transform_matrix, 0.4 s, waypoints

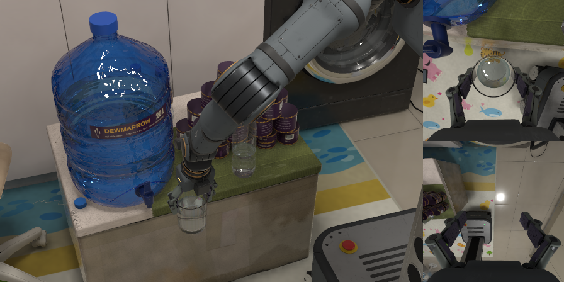R 641 -216 801, 0 0 -100, 0 -100 0, 106. L 223 517 461, 26 5 -97, 18 -98 0, 78. Camera -890 767 1581, 75 -20 -63, -27 -96 -2
right matrix: 1.000 0.000 -0.002 0.641 0.000 -1.000 -0.002 -0.216 -0.002 0.002 -1.000 0.801; gripper: 0.106
left matrix: 0.949 0.182 0.256 0.223 0.176 -0.983 0.048 0.517 0.261 -0.001 -0.965 0.461; gripper: 0.078

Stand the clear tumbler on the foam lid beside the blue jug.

right matrix: 1.000 0.000 -0.001 0.641 0.000 -1.000 -0.001 -0.216 -0.001 0.001 -1.000 0.801
left matrix: 0.949 0.181 0.259 0.272 0.177 -0.983 0.041 0.472 0.262 0.007 -0.965 0.496; gripper: 0.068
